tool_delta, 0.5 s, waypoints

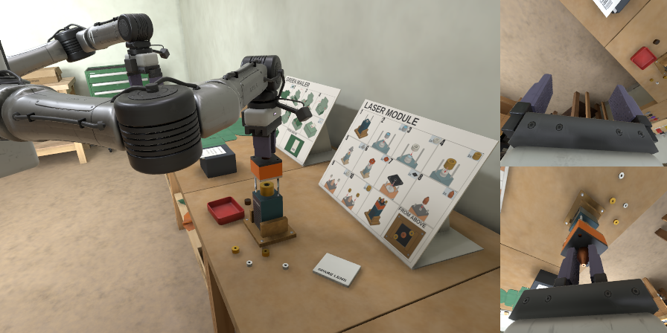R 19 271 707, 1 100 -1, -41 0 -91, 19. L -324 165 999, 0 100 0, 77 0 -63, 94. Base. Camera 495, -2 40 91, 100 6 0

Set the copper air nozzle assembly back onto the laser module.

R500500522500500500490 L500500500 B500500500
